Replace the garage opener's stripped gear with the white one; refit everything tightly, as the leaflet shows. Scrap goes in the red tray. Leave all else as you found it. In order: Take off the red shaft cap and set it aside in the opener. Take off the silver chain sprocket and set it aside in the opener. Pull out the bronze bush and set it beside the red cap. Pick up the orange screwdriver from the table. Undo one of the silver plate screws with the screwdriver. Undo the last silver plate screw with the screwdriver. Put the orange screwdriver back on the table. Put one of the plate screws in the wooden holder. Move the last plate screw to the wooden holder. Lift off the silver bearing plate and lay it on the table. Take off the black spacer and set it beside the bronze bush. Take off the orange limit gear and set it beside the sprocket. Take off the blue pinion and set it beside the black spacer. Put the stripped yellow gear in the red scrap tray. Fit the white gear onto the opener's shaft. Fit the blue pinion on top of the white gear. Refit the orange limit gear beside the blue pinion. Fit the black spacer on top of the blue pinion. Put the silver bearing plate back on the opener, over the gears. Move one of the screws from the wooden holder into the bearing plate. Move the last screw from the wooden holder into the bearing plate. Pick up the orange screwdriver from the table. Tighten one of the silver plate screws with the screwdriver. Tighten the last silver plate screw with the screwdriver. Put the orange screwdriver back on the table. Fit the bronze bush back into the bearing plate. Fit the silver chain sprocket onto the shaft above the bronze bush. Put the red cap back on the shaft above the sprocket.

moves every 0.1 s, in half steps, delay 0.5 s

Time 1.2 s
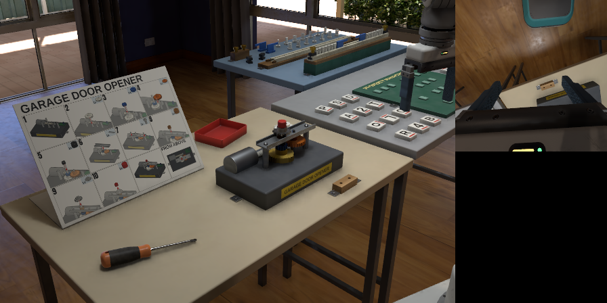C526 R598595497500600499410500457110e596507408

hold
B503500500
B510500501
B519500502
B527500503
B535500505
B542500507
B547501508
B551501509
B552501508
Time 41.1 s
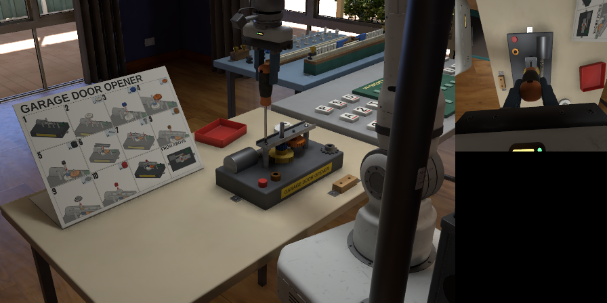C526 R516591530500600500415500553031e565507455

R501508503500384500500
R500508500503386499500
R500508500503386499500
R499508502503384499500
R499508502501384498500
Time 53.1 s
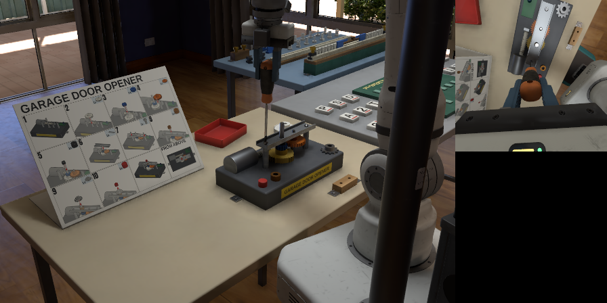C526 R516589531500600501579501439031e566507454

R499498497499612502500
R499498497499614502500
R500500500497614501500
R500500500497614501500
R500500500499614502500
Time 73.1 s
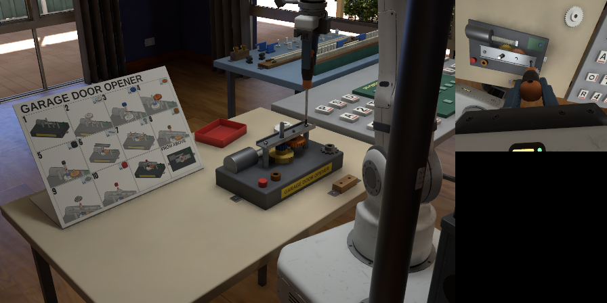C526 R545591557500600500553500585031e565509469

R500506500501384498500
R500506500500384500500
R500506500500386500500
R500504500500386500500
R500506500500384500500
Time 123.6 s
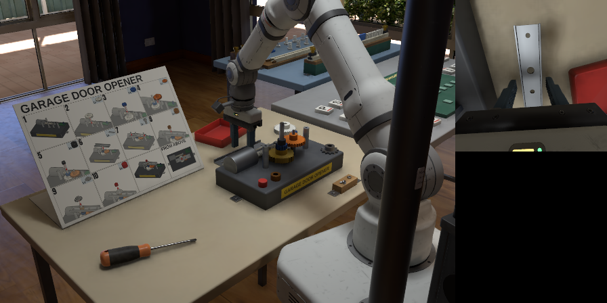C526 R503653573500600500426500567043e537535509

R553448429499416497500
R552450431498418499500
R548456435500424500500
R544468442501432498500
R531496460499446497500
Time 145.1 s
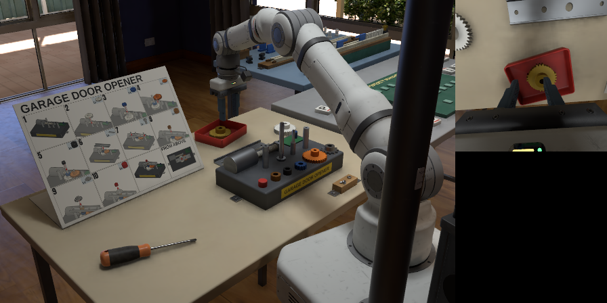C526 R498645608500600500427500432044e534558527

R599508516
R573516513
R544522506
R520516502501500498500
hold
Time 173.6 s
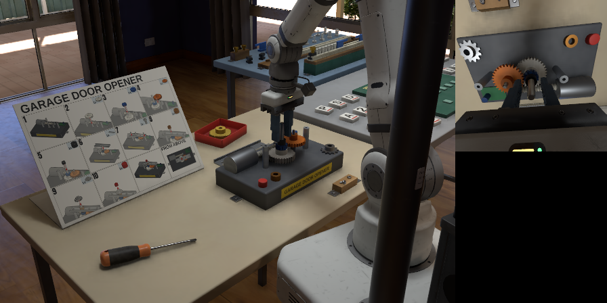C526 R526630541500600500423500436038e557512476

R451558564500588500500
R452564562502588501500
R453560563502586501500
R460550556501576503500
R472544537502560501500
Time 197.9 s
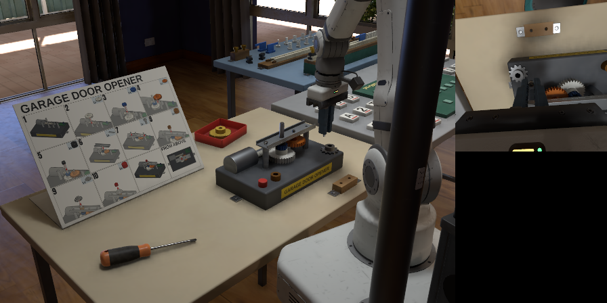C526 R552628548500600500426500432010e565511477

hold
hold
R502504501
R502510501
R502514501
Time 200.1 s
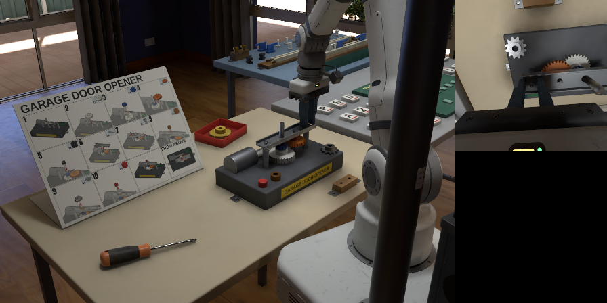C526 R545630557500600500426500432021e562514485

R452488414500478500500
R441500404500476500500
R438508406500474500500
R432514412498474499500
R426516415497476501500
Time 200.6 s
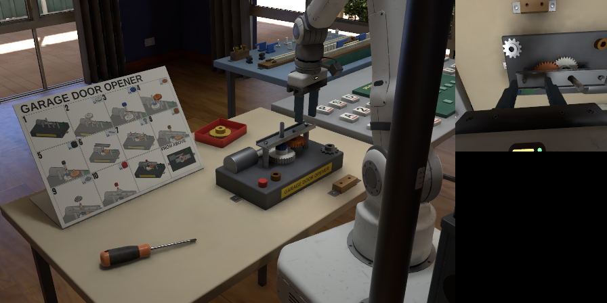C526 R541624550500600500432500426050e562511476

R421518420499476502500
R417518422499474502500
R415518426499474502500
R411518430499476502500
R410518432499476502500
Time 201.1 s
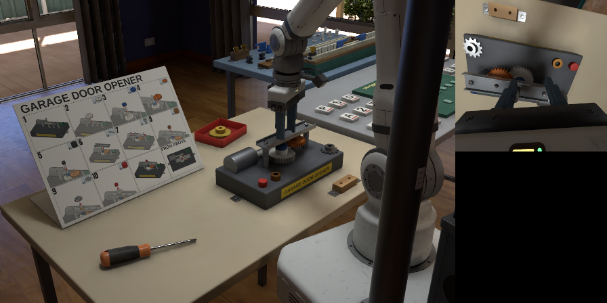C526 R524626525501600500451501413050e561508463

R409520433497476501500
R407520433497476501500
R407520433499474502500
R407518433499474502500
R410518432499476502500
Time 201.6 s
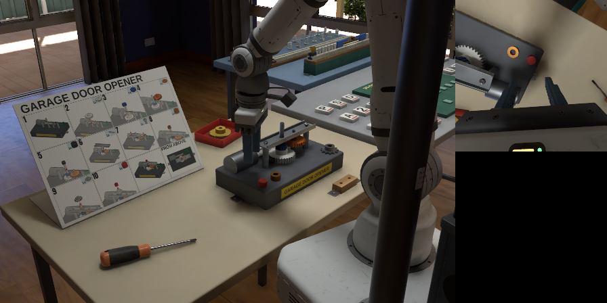C526 R502630506500600501472501404050e554509461

R410520432499476502500
R411518430499474502500
R409518429499474502500
R409518429499476502500
R411518430498476499500
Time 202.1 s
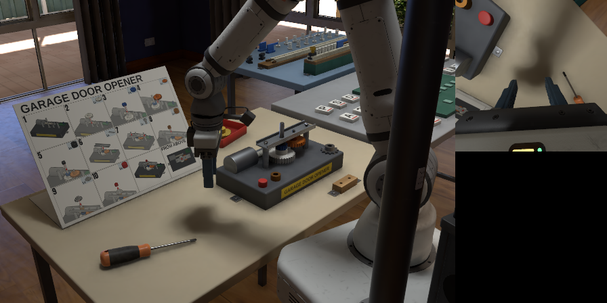C526 R478635488501600500495500400050e540512461

R412518428498476499500
R413520429499476502500
R419522432499476502500
R435526448499480502500
R455528466499486502500
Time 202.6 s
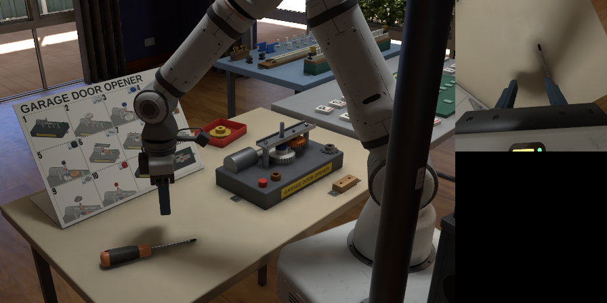C526 R454640470501600500518500402050e523519456

R479518484499492502500
R494506494
hold
hold
R500516500
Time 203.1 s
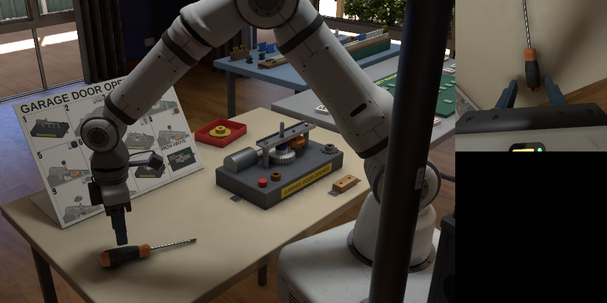C526 R436647455500600500537500407050e508529450

R502532501
R502540501
R499538502
R499536502
R500532500
R500520500
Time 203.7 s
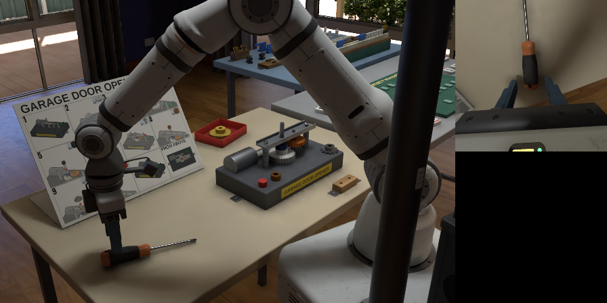C526 R435650454500600500538500408050e505531450

hold
hold
R501498498500500500479
hold
R500500500
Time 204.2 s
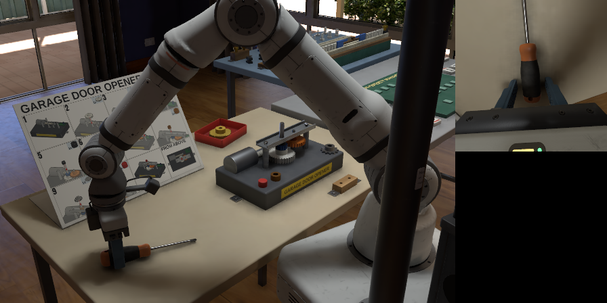C526 R435659454500600500538500407050e501535451

hold
hold
hold
R500500500500500500494
hold
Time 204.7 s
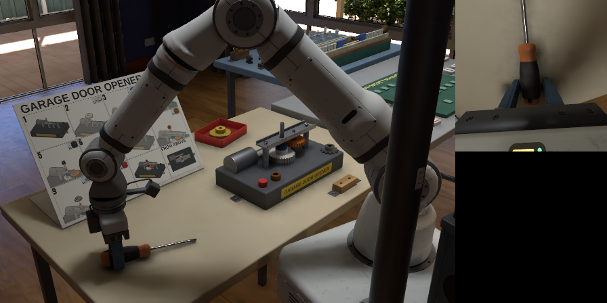C526 R435659454500600500538500407033e501535451

hold
R502480501
R503460502
R515446510498494508500
R530442521495488513500
R553446536492484518500
R571454549489482519500
R580460554488482521500
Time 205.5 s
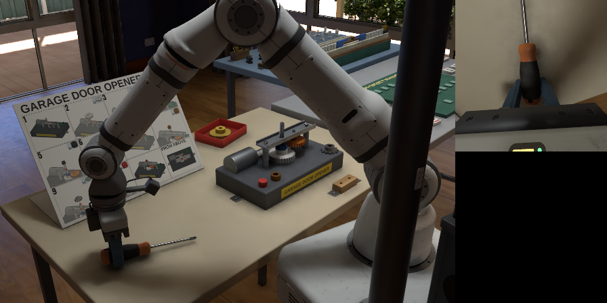C526 R435655454500600500538500407033e503532451

R582460554487480520500
R582462554487480520500
R582462554487480520500
R579468551488480518500
R572476544489482517500
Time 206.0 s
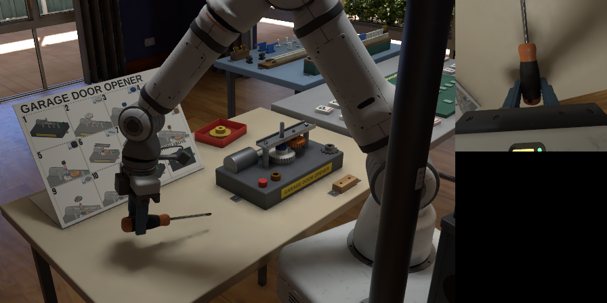C526 R450642464483598490551500414033e524518456

R549498532491486511500
R526516519494490506500
R514518512496494503500
R514504512
R518484512505500496500
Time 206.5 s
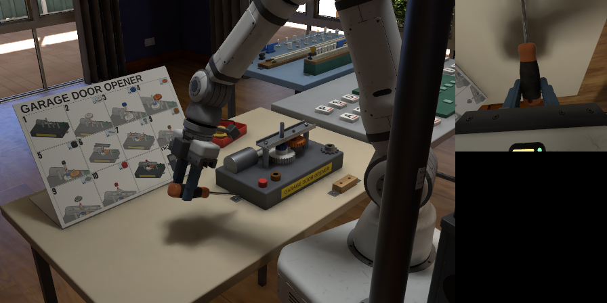C526 R471633477469591474564500424033e544511462

R517470514509500491500
R521464521510500490500
R525462525511500488500
R528462527512500486500
R530462528512500486500
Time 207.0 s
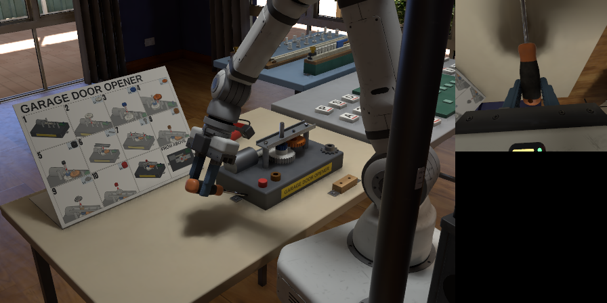C526 R477635481468590470568500427033e546511464

R535464531512500486500
R539466533512500486500
R541470537514500487500
R540474538515500485500
R540478538513500484500
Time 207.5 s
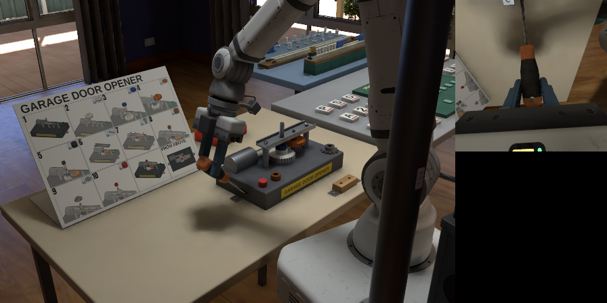C526 R483625488478595479568500427032e554509458

R540482538512500486500
R540486538512500486500
R540490536511500488500
R536494534511500488500
R532496529510500490500
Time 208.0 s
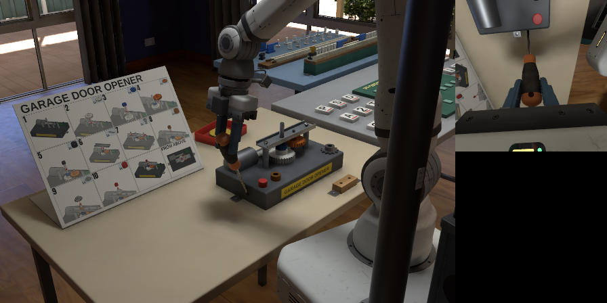C526 R494617497489599490568500427032e561507455

R518498517507500492500
R506500506
hold
R502500501503500499490
hold
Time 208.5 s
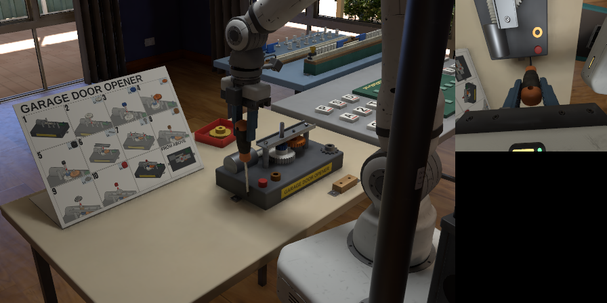C526 R503615506499600499568500427032e563507454

hold
hold
hold
hold
R500460500
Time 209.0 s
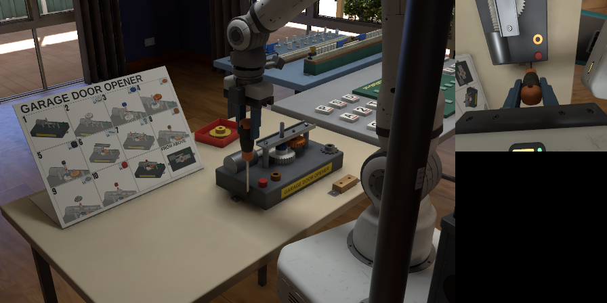C526 R504615507500600500568500427031e563507454

R503424504501496498500
R512418516501474498500
R518432533501450498500
R527438554500432500500
R537438569500422500500
R540440572501422498500
R534448567501428498500
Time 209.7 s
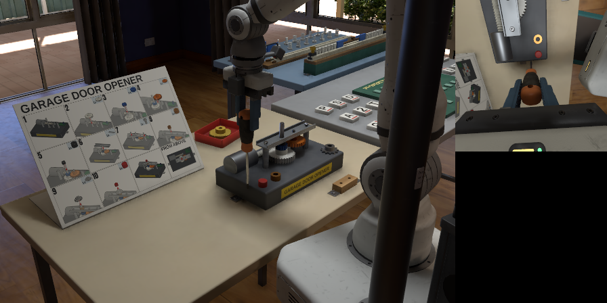C526 R505604508500600501570500429031e567507450

R524472548501444498500
R515496531501462498500
R508504514500480500500
hold
R500500500
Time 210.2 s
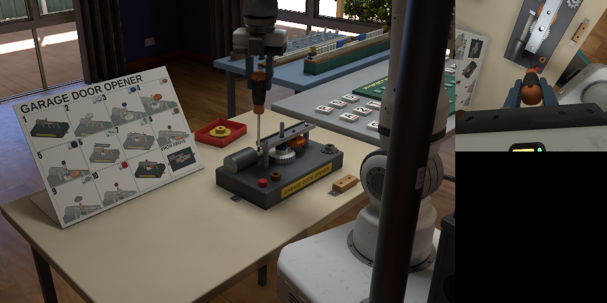C526 R513588524500600500599500486031e567507452

hold
hold
hold
R502498505
R502500508
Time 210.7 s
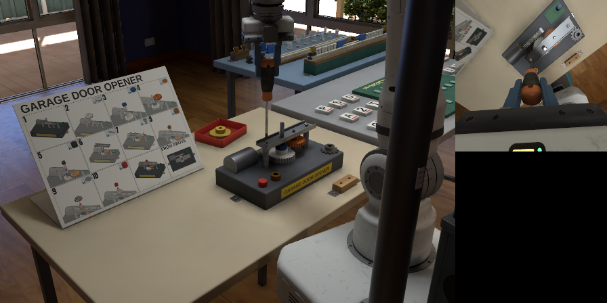C526 R516586529500600500600500510031e566507453

R501506507
R501508503
R500510500
R500510500
R500512500
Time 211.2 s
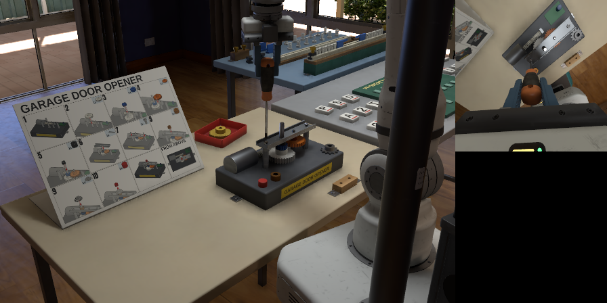C526 R516587530500600500600500510031e566507454

R500512500499500502500
hold
R500508500
hold
hold
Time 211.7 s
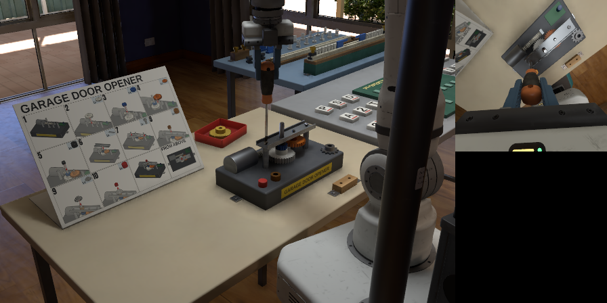C526 R516589531500600500600500510031e565507455

R500508500500548500500
R500508500500594500500
R501508498500612500500
R501506498500614500500
R500506500499614502500
R500506500497614501500
